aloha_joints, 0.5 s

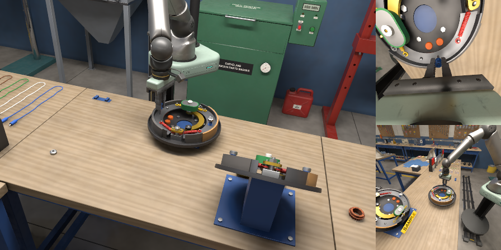R joints 66 36 30 104 -24 46 -48, 412 -349 900, 0 0 -100, 40 -92 0, 15. Torso joints 511. Base. Camera 1275 -892 1507, -65 51 -56, 58 81 7
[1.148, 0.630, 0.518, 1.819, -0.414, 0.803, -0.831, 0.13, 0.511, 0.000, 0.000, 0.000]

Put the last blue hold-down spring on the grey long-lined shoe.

[1.126, 0.673, 0.489, 1.830, -0.440, 0.749, -0.811, 0.00, 0.511, 0.000, 0.000, 0.000]
